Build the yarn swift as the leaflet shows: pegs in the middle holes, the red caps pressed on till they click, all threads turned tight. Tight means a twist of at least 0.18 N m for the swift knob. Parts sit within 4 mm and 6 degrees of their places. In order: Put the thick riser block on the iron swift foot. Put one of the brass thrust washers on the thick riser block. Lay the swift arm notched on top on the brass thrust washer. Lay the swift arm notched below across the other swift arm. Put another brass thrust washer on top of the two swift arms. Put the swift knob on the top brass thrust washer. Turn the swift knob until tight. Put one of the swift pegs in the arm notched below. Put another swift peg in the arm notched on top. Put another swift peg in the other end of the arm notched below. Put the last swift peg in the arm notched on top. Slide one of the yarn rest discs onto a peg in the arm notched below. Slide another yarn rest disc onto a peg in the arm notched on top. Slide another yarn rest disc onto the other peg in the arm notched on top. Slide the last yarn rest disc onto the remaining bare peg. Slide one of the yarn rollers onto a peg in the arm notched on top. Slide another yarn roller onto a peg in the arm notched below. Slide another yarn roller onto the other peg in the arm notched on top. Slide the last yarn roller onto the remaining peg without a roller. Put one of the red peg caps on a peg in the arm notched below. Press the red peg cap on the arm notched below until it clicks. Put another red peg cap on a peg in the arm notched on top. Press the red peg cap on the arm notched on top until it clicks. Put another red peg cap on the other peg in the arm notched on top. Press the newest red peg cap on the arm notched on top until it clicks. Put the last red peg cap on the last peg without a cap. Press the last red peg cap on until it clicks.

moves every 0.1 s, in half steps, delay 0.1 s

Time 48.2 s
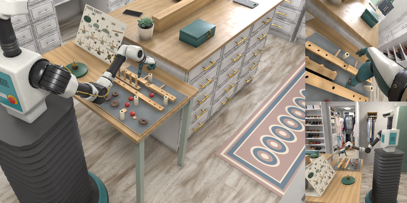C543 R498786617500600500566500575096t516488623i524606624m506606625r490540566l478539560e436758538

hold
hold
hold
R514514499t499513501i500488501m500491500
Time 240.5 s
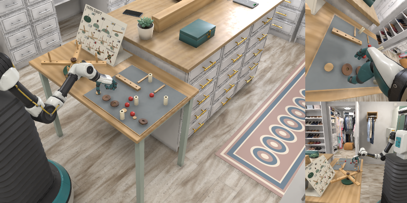C543 R440802593500600500587500549071t515504624i524590626m506590625r490541566l479539559e373774517

R498554498t500505500i500496500m500495500
R498538500t500505500i500496500m500495500
R498524500i500496500m500495500
R498510500t500504500i500496500m500495500
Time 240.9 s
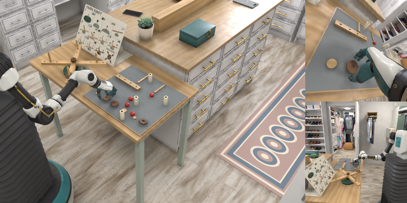C543 R439814592500600500587500549058t515510624i524584626m506582625r490541566l479539559e370775516

R498504500t500504500i500495500m500495500
Rt500504500i500495500m500495500
R498498500t500504500i500495500m500495500
Rt500499500i500494500m500500499
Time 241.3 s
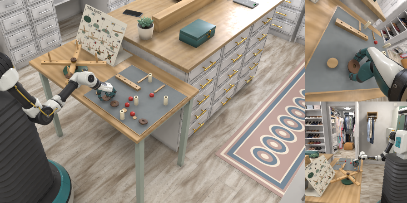C543 R439816592500600500587500549049t515514624i524579626m506577625r490541566l479539559e370775517

Rt499500500i500499500m500499500
Rt500507499i499497499m500496499r500500499
Rt501516498i499495499m500493499r500500497l501500497
Rt501520497i499492499m500492498
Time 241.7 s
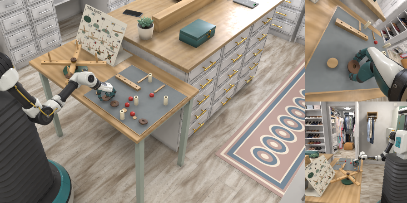C543 R439816592500600500587500549047t515514624i524576625m506575625r490541566l479539559e370775516

R498490500t501518497m500492498r500500497
R498476500t501518497i499491499m500490498r499500497l501500498
R496460506500498500500l500500498
R495446514500496500500r500500497l500500498
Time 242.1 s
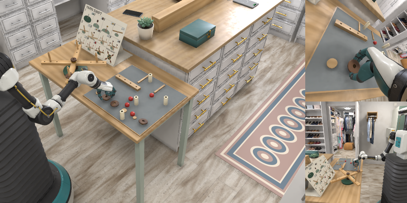C543 R439813592500600500587500549045t515516624i524576626m507575625r490540562l479539556e370775516

R491442535500488500500l500500498
R483444561500478500500r500501497l500501498
R476450582498472500500
R473452592498468500500
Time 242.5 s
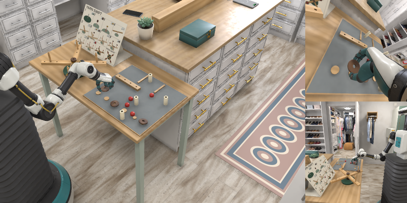C543 R437802601500600500581500558045t515516624i524576626m507575626r490541559l479540553e371774523

R473454594500466500500r500501498l500501498
R475454594502468500500
R475454592502468500500
R475452592500468500500r500501499l500501499
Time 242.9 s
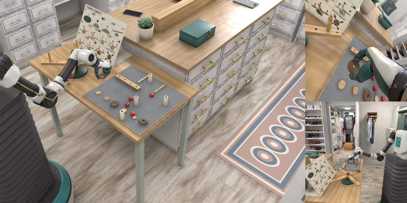C543 R432794621499600500566500576045t515516624i524576626m507575626r490542557l478541551e370769540

R475452592500468500500
R473452592502468500500
R473454590502468498500
R474456586502468498500
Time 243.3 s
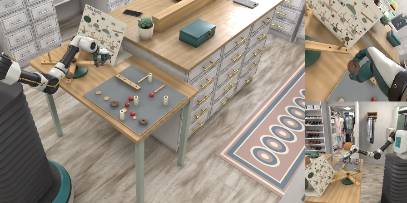C543 R427785640499600500546501589045t515516624i524576626m507575626r490543556l478542550e371760556

R476458580500472500500
R479462570500476500500
R482468559502480500500
R485472547502482500500
